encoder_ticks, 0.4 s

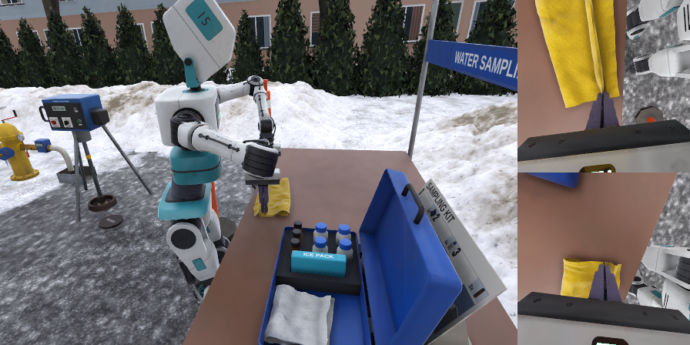R joints 82 47 -107 133 -110 78 8, 299 -163 31, 1 0 -100, -99 16 -1, 3. L joints 98 31 -121 121 82 -63 -10, 346 119 31, 0 0 -100, -99 16 0, 3. Torso joints 391. Base. Camera 219 -1205 667, 6 91 -42, 100 -8 -5
2985,2583,836,3562,799,2932,2142,3,3167,2406,674,3423,2984,1326,1935,3,391,0,0,2048

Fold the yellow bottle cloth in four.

2984,2583,837,3562,799,2932,2146,43,3166,2406,674,3423,2984,1326,1935,43,391,0,0,2048
